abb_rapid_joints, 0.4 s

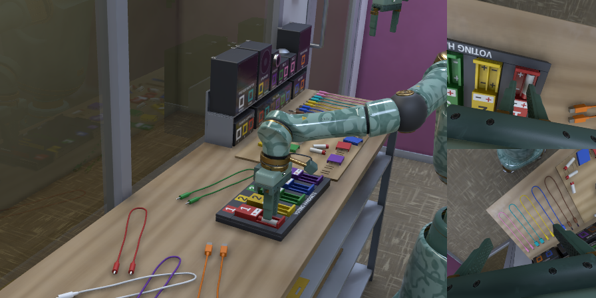R joints 140 38 -105 99 -99 117 -151, 478 -187 1109, 0 0 -100, 19 98 0, 110. L joints 118 98 -117 63 120 -94 3, 295 742 844, 0 2 -100, -17 99 2, 20. Torso joints 245. Base. Camera -378 1810 1555, 56 -73 -40, -78 -62 4
T_ROB_R: MoveAbsJ [139.8,38.4,-105.0,98.7,-98.8,116.8,-150.6], vmax, fine, tool0;
T_ROB_R: g_MoveTo 110.0;
T_ROB_L: MoveAbsJ [118.2,98.1,-117.3,63.0,120.3,-94.0,3.4], vmax, fine, tool0;
T_ROB_L: g_MoveTo 20.0;
Set_torso [244.5];
Set_base [0.0,0.0,0.0];

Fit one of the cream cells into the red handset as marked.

T_ROB_R: MoveAbsJ [140.0,38.5,-105.0,98.7,-98.7,116.9,-150.7], vmax, fine, tool0;
T_ROB_L: MoveAbsJ [118.2,98.8,-115.2,63.9,120.9,-96.9,4.8], vmax, fine, tool0;
T_ROB_L: g_MoveTo 18.8;
Set_base [0.0,-0.1,0.0];
